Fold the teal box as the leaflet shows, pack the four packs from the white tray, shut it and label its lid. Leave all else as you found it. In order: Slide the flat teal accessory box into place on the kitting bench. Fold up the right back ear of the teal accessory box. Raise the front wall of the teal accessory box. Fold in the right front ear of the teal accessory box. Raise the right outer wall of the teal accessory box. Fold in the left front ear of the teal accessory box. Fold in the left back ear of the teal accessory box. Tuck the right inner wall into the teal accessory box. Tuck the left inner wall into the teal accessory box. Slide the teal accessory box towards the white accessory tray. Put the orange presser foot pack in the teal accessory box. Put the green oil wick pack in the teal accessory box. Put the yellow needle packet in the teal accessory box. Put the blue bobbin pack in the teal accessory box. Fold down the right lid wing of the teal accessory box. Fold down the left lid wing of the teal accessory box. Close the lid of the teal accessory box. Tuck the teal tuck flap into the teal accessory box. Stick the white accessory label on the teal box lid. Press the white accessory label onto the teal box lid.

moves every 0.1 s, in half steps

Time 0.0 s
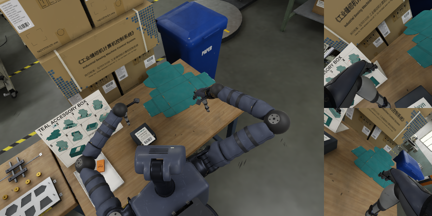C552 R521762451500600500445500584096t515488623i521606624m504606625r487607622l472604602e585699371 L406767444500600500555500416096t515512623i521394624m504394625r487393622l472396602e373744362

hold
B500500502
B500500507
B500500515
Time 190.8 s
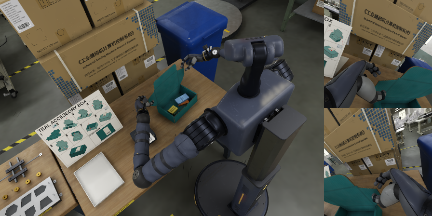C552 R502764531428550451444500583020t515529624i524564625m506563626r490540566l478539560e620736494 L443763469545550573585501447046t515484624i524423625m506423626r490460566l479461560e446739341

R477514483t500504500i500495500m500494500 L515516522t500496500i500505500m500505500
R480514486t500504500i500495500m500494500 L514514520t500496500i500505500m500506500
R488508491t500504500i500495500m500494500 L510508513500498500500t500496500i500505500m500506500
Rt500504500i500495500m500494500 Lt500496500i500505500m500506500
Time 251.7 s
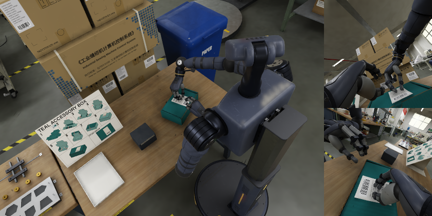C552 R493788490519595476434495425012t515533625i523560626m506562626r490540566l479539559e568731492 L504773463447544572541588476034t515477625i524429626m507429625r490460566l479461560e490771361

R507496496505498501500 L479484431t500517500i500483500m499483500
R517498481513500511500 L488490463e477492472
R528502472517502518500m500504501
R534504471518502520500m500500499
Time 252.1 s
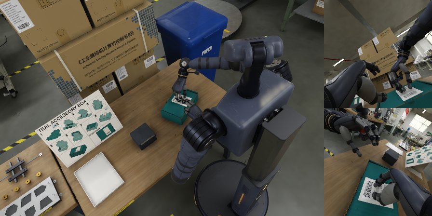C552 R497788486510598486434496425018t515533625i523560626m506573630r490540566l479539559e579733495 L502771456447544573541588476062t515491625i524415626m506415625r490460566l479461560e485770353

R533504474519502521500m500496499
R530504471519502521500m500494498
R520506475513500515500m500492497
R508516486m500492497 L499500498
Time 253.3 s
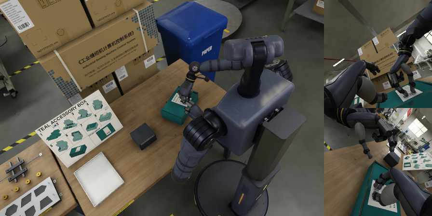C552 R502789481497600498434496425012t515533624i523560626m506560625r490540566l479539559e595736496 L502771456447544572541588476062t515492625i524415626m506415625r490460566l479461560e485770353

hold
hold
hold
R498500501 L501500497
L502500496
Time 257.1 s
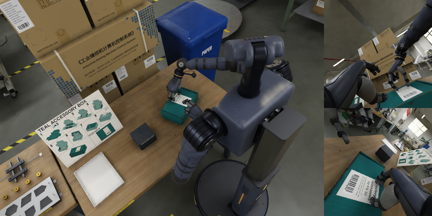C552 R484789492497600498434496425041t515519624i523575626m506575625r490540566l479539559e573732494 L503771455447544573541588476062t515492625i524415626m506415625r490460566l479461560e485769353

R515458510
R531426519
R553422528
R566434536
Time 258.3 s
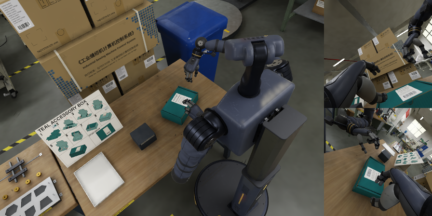C552 R514767509497600497434496425041t515519624i523575626m506575625r490540566l479539559e602724503 L503771456447544572541588476062t515492625i524415626m506415625r490460566l479461560e485769353

hold
hold
R503500501
hold
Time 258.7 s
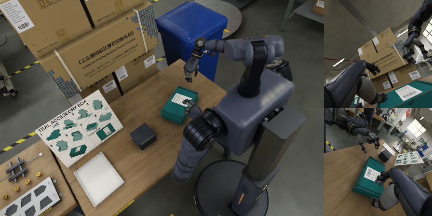C552 R514767509497600497434496425041t515519624i523575626m506575625r490540566l479539559e602724503 L503771455447544572541588476062t515492625i524415626m506415625r490460566l479461560e485769353

hold
hold
hold
L500500500
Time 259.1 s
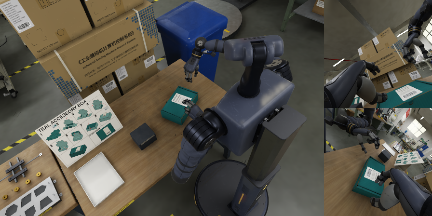C552 R514767509497600497434496425041t515519624i523575626m506575625r490540566l479539559e602724503 L503771455447544572541588476062t515492625i524415626m506415625r490460566l479461560e485769353

hold
hold
hold
hold
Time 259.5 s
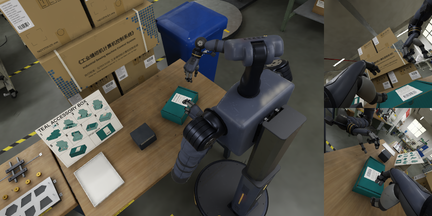C552 R514767509497600497434496425041t515519624i523575626m506575625r490540566l479539559e602724503 L502771456447544572541588476062t515492625i524415626m506415625r490460566l479461560e485769353

done
